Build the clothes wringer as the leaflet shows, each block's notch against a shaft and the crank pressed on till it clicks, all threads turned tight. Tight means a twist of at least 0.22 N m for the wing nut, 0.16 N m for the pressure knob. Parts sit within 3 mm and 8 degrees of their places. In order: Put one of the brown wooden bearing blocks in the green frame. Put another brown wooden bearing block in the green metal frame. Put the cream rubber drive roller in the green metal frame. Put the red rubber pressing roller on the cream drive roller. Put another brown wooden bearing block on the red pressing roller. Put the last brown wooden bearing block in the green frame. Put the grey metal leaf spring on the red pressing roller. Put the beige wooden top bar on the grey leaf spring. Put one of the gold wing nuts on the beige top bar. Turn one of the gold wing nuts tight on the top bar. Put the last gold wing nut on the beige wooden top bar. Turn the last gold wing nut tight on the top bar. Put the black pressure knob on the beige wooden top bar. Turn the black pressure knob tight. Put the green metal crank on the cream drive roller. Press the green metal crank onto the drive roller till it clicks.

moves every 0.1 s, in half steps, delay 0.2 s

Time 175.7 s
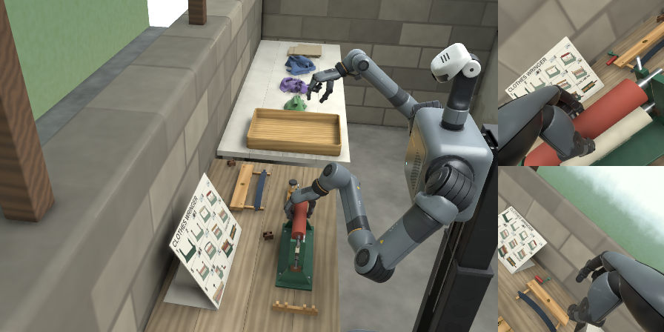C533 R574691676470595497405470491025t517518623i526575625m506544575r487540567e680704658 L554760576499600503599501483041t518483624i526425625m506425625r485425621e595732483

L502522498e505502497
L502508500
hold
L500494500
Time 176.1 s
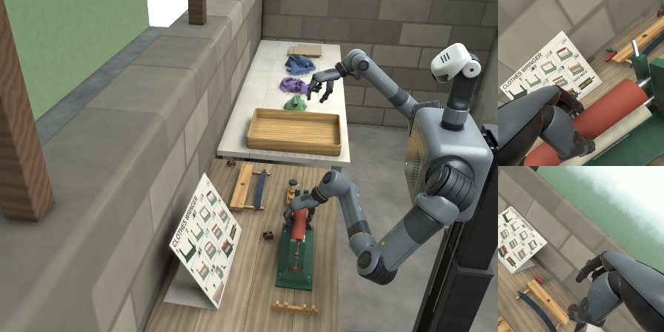C533 R574691676470595497405470491025t517518623i526575625m506544575r487540567e680704658 L554767576499600502599502483041t518483624i526425625m506425625r485425621e596733482

hold
Lt502460487r500506498
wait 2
L500496498502500498500
L500498498
L500502498
L502506500
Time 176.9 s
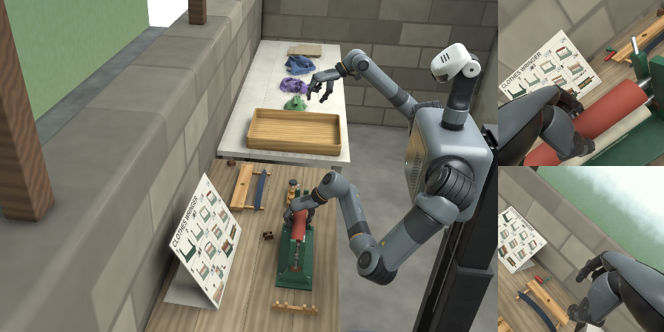C533 R574691676470595497405470491025t517518623i526575625m506544575r487540567e680704658 L554768576499600503599501483041t517483624i526425625m506425625r485425621e597733481

L502508500t502461487r500505499
L502506500
L500502500
L500500500
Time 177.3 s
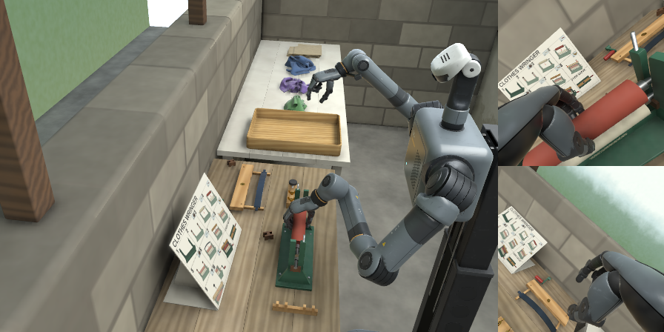C533 R574691676470595497405470491025t517518623i526575625m506544575r487540567e680704658 L554770576500600503599501483041t517483624i526425625m506425625r485425620e597733481

hold
hold
L500500498t501470492i499516497m500511497r500504499
Lt500489498i500506499m500504499r500501500
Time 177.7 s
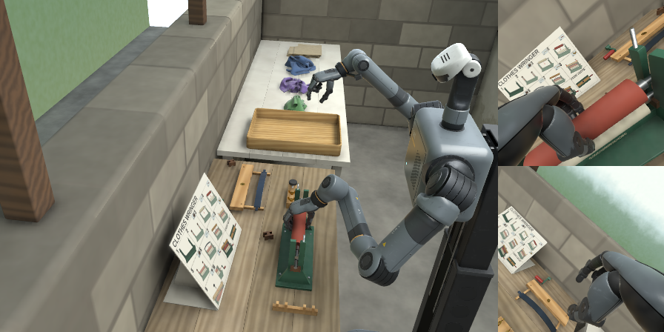C533 R574691676470595497405470491025t517518623i526575625m506544575r487540567e680704658 L554771576499600504599501483042t517483624i526425625m506425625r485425620e597733481

Lt500501500i500499500m500499500r500499500
Lt500501500i500499500m500499500r500499500
Lt500501500i500498500m500498500r500498500
Lt500501500i500498500m500498500r500497500
Lt500505500i501495500m500494500r499494500
Lt500509500i501490500m500490500r499489500
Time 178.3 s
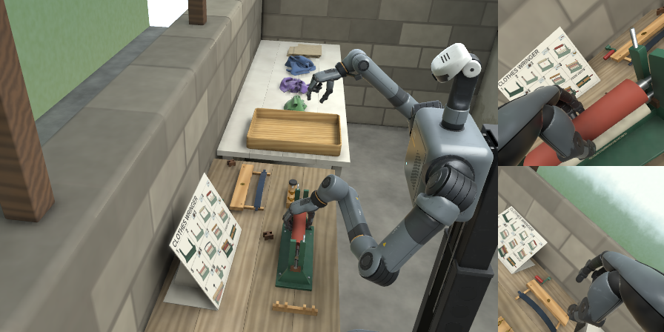C533 R574691676470595497405470491025t517518623i526575625m506544575r487540567e680704658 L554771576499600504599501483047t517486624i526423625m506423625r485423621e598733481

hold
Lt500504500i500495500r500495500
hold
Lt500499500r500501500
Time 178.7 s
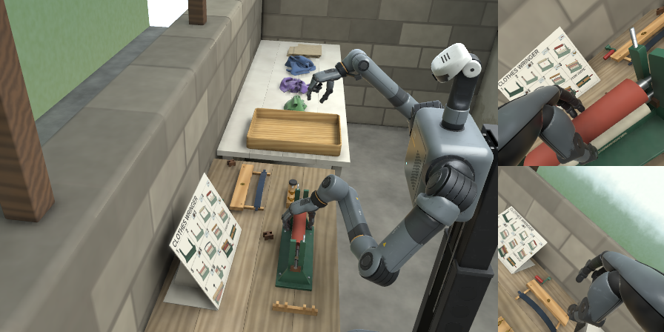C533 R574691676470595497405470491025t517518623i526575625m506544575r487540567e680704658 L554771576499600503599501483064t517494624i527414625m506414625r484413621e597733481

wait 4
L500498500
L500486500
L500470500
L500440500
L500414498e480488510
L500402498e473484515
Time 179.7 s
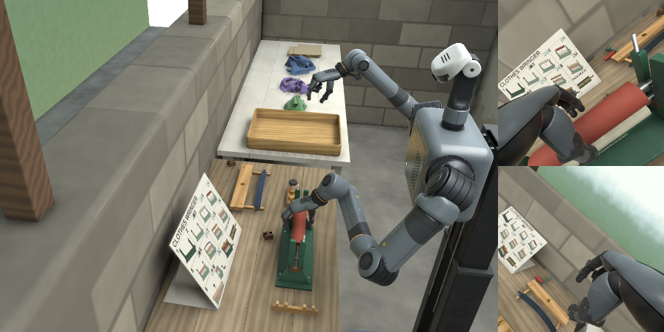C533 R574691676470595497405470491025t517518623i526575625m506544575r487540567e680704658 L554768576499600504599501483064t517493624i527413625m506413625r484413621e597733481

L500404498e476484520
L500420498e480488520
L500442498e484490517
L500470500
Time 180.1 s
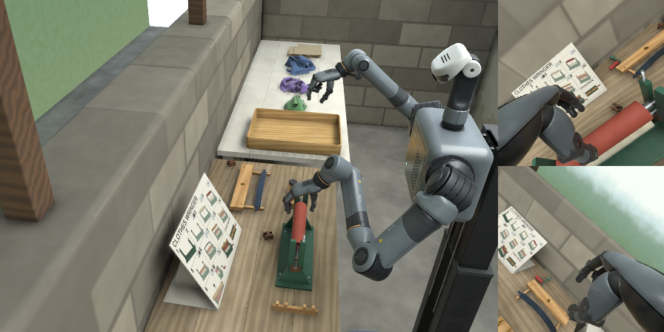C533 R574691676470595497405470491025t517518623i526575625m506544575r487540567e680704658 L554748575499600504599502483064t517493624i527413625m506413625r484413621e593730484

L500490500
hold
hold
hold
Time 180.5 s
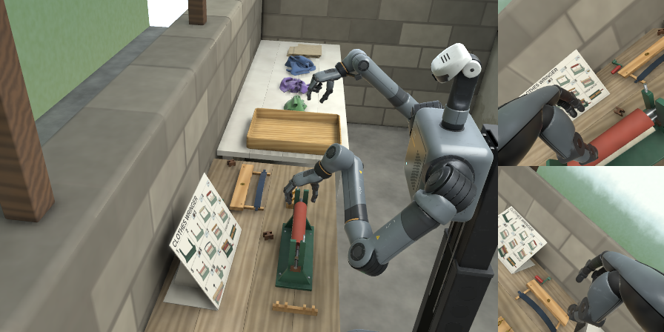C533 R574691676470595497405470491025t517518623i526575625m506544575r487540567e680704658 L554740575499600503599501483064t517493624i527413625m506413625r484413621e591729486

hold
L498500500
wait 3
Li500499500m500501499
Lt499504500i500495500m500514495r501506499
Lt499511500i501488500m500533480r502523491
Lt500517499i502485499m500539462r503541470
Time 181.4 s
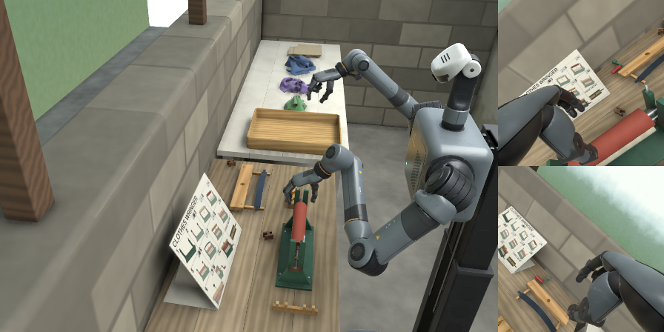C533 R574691676470595497405470491025t517518623i526575625m506544575r487540567e680704658 L554740575499600503599501483064t517493624i527413625m506413625r484413621e590729486

Lt500515498i501487498m500528460r503539456
Lr501522458
Lr500506475
Li500499500m500501494r500500491
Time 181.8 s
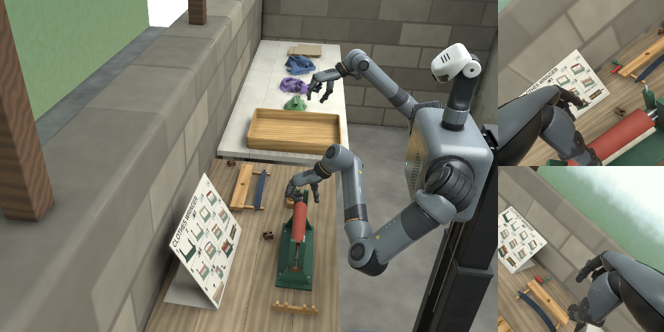C533 R574691676470595497405470491025t517518623i526575625m506544575r487540567e680704658 L554740575499600503599501483067t517509623i529398624m506454589r487454593e590729486

Lm500500496r500500496
Lr500500498
hold
hold
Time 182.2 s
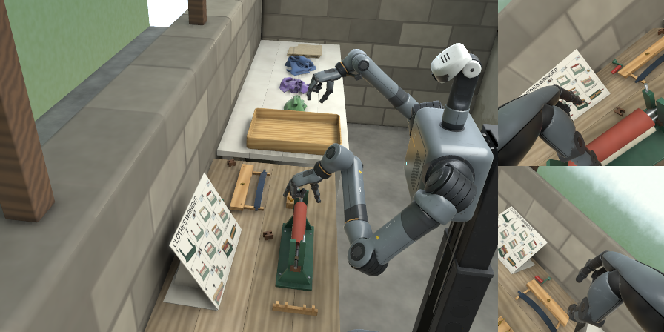C533 R574691676470595497405470491025t517518623i526575625m506544575r487540567e680704658 L554740575499600503599501483070t517512622i529394624m506457576r487460568e590729486

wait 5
Lt500495501i499503501
Lt500488501i499511501
Lt500483501i498516501
Lt500486500
Lt500487500i499511500
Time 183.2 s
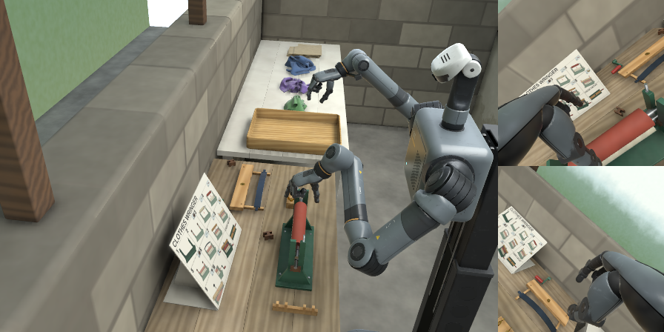C533 R574691676470595497405470491025t517518623i526575625m506544575r487540567e680704658 L554740575499600503599501483058t517504623i528403625m506456575r487460567e590729486

Lt500487500i499512500
Lt500493500i499512500
Lt500496500i499505500
Lt500498500i500504500
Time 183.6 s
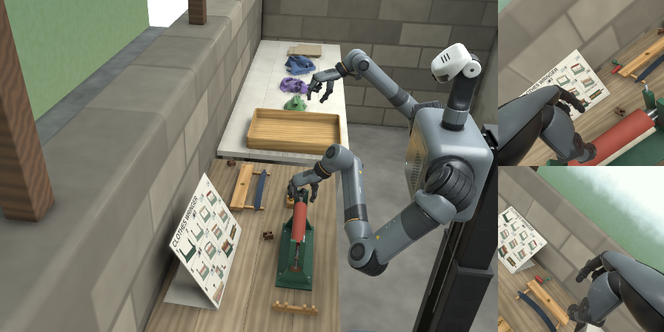C533 R574691676470595497405470491025t517518623i526575625m506544575r487540567e680704658 L554740575499600503599501483034t517487623i527419625m506456575r487460567e590729486

hold
Lt500498500
Lt500497500i499505499m500500499
Lt500501500i500501500
Lt500499500i500499500
hold
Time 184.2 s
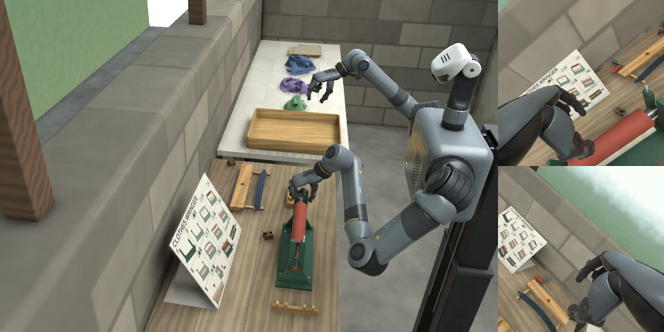C533 R574691676470595497405470491025t517518623i526575625m506544575r487540567e680704658 L554740575499600503599501483027t517484623i526425625m506456575r487460567e590729486

Li500499500
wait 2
R500492500e500494500 L500494500e500492500
R500478500e500480500 L500480498e500478500
R500466498e502466498 L500466498e500466500
R500462498e502462498 L500462498e500460500
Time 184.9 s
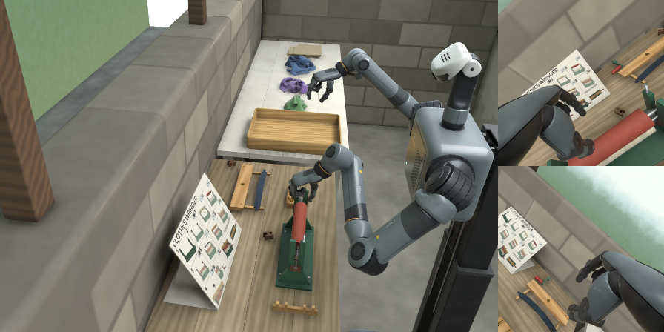C533 R574690676470595497405470491025t517518623i526575625m506544575r487540567e679704658 L554739575499600503599501483026t517483623i526424625m506456575r487460567e590728486

R500468498e500468498 L500468500e500468502
R500484500e500484498 L500484500e500484502
hold
hold
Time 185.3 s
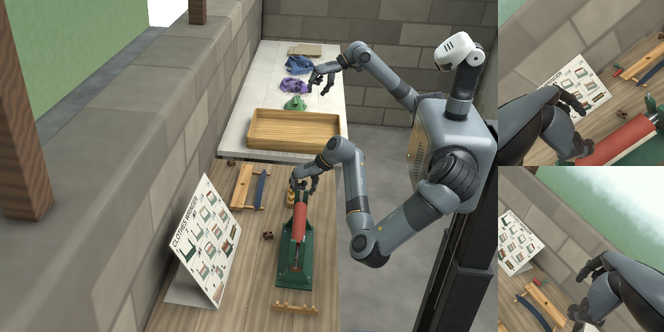C533 R574682676470595497405470491025t517518623i526575625m506544575r487540567e679696658 L554732575499600503599501483026t517483623i526424625m506456575r487460567e590721486

hold
hold
hold
B492500500
B477500500
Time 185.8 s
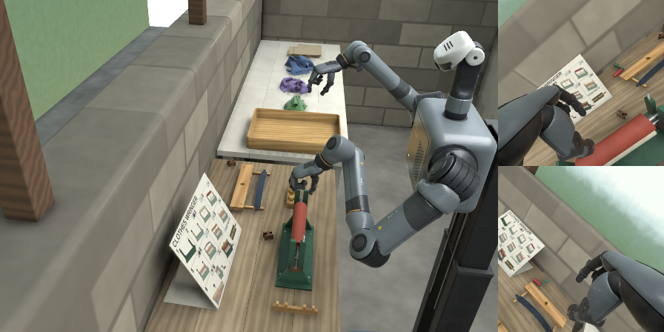C533 R574683676470595497405470491025t517518623i526575625m506544575r487540567e679696658 L554732575499600503599501483026t517483623i526424625m506456575r487460567e590721486

B462500500
B452500499
B448500499
B452500499
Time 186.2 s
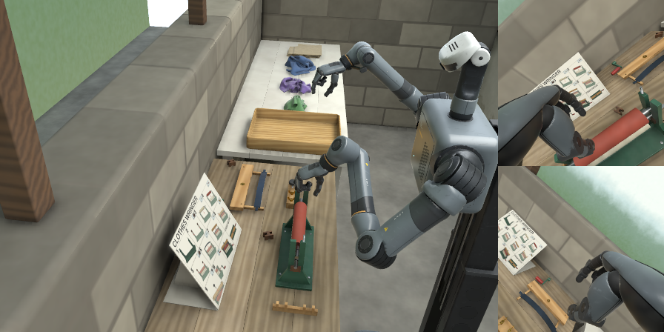C533 R580684675471596497405471491025t517518623i526575625m506544575r487540567e688696657 L560733574500600503599500483026t517483623i526424625m506456575r487460567e599721485

B463500500
B479500500
B494500498
B501500490
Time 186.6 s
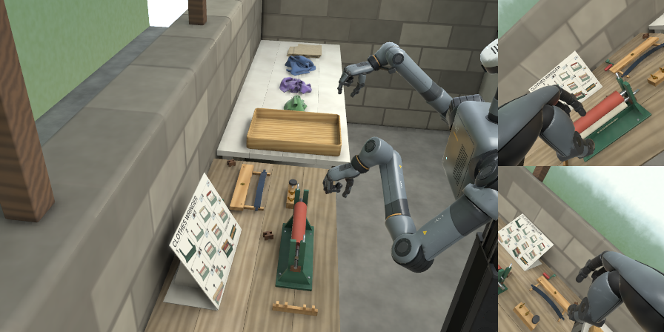C533 R605682671469595497405469492025t517518623i526575625m506544575r487540567e708696653 L584731570498600504598502483026t517483623i526424625m506456575r487460567e619721482

B501500477
R504500501 B500500462
L512496502 B500500451
R514498503 B500500442
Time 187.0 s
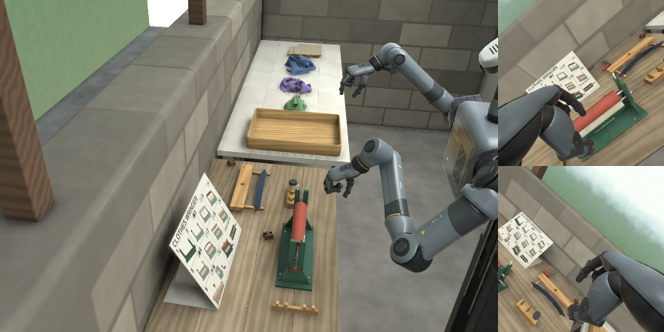C533 R607683674471596498405471494025t517518623i526575625m506544575r487540567e713696653 L583732573500600503598501480026t517483623i526424625m506456575r487460567e619721483

B500500435
L496502501 B500500429
R496500499 B500500425
B500500422
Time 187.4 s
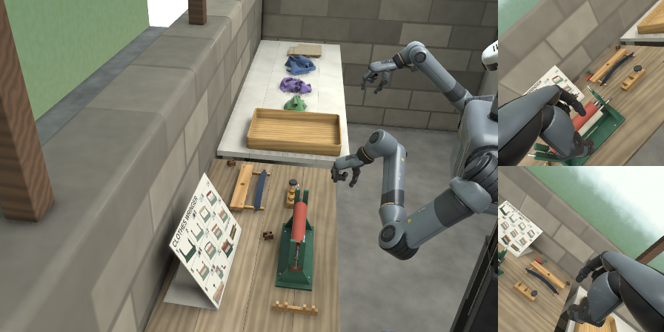C533 R634683686470595503405470510025t517518623i526575625m506544575r487540567e733696647 L593732591500600503593501464026t517483623i526424625m506456575r487460567e612721497

R506498499 B500500422
B500500423
B500500427
B500500433
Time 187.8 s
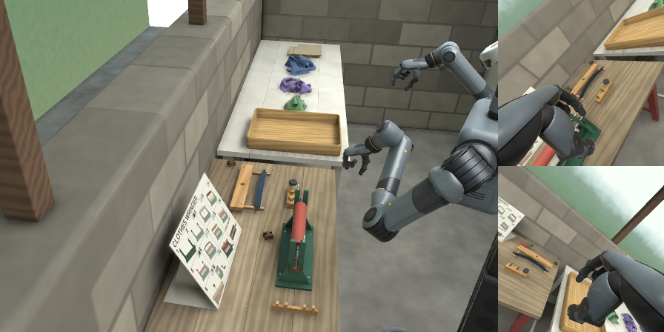C533 R669683696472595509410470531025t517518623i526575625m506544575r487540567e757696636 L609732613501600503583501444026t517483623i526424625m506456575r487460567e605721517

B500500442
R496498499 B500500451
B500500461
B500500473
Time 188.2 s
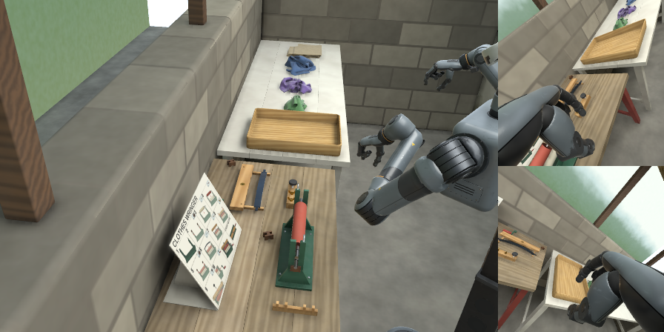C533 R703683698474595515418470549025t517518623i526575625m506544575r487540567e777696621 L626732629501600503570501428026t517483623i526424625m506456575r487460567e604721535

R496500499 L496500499 B500500485
R494500499 L494500497 B502500496
B508500501
B517500502
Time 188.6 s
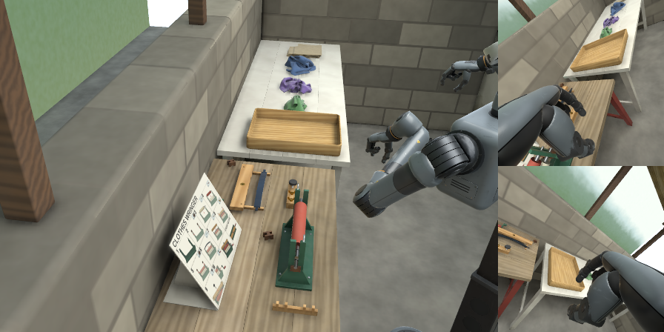C533 R717683696475595517423470556025t517518623i526575625m506544575r487540567e784696613 L635732634501600503563501422026t517483623i526424625m506456575r487460567e604721543

B527500501
B537500500
B546500500
B553500501
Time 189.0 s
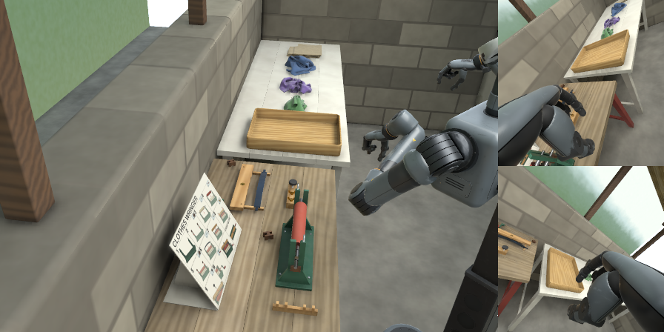C533 R713682700475595518423470556025t517518623i526575625m506544575r487540567e779696619 L631731638501600503563502422026t517483623i526424625m506456575r487460567e599721548

B558500501
B563500501
B566500501
B568500501
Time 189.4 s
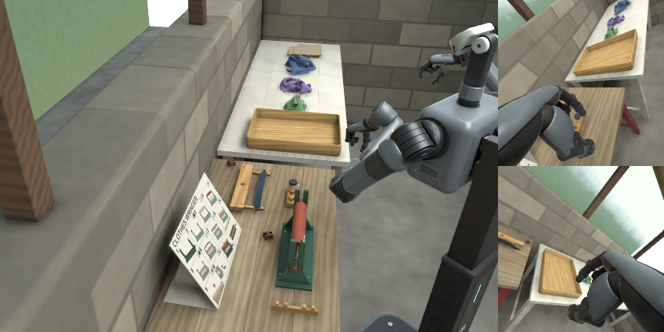C533 R698683719475595517423470556025t517518623i526575625m506544575r487540567e765696636 L616732656502600503563501422026t517483623i526424625m506456575r487460567e585721565

B569500501
B569500501
B566500501
B562500501
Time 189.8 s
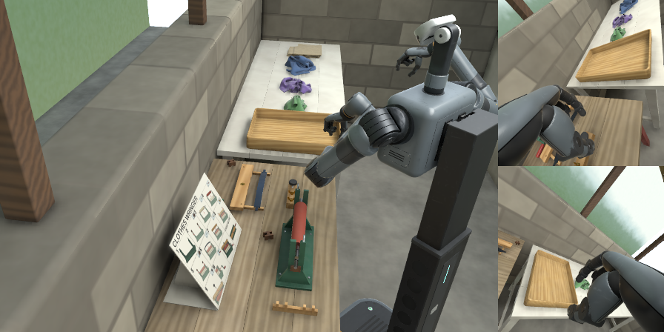C533 R679683741475595517423470556025t517518623i526575625m506544575r487540567e746696659 L597732678502600503563501423026t517483623i526424625m506456575r487460567e567721587

B556500501
B550500500
B543500500
B534500500
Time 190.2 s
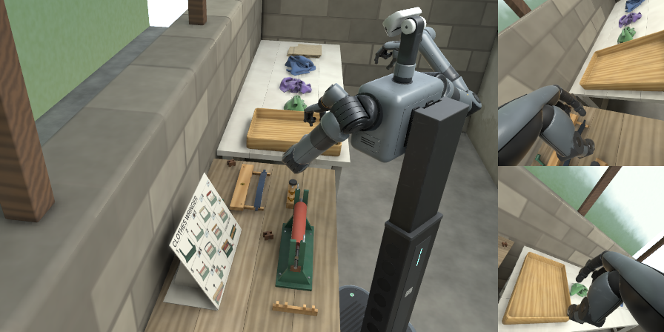C533 R660683763476596517422470556025t517518623i526575625m506544575r487540567e729696680 L579732699502600503564501423026t517483623i526424625m506456575r487460567e549721608

B525500500
B515500500
B506500501
B501500508
